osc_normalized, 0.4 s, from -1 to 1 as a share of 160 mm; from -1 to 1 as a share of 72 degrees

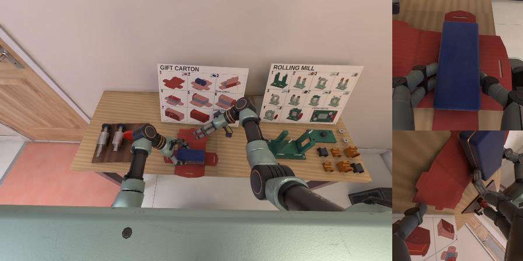R 521 -16 856, -11 75 -65, -70 41 59, 86, tips 0 -56 145, 12 48 147, -12 48 147. L 419 59 807, -3 -62 -78, -100 4 0, 52, tips 0 35 145, 12 -34 146, -12 -34 146. Base. Camera 120 1 1543, 51 1 -86, 2 -100 0

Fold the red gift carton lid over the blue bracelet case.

[-0.170, -0.013, 0.170, 0.040, 0.032, 0.023, -0.20, 0.000, 0.032, -0.004, 0.000, 0.000, 0.000, 0.000, 0.000, 0.000, -0.003, 0.000, -0.002, 0.001, -0.003, 0.005, 0.41, 0.000, 0.000, 0.000, 0.000, 0.000, 0.000, 0.000, 0.000, 0.000, 0.000, 0.000, 0.000]
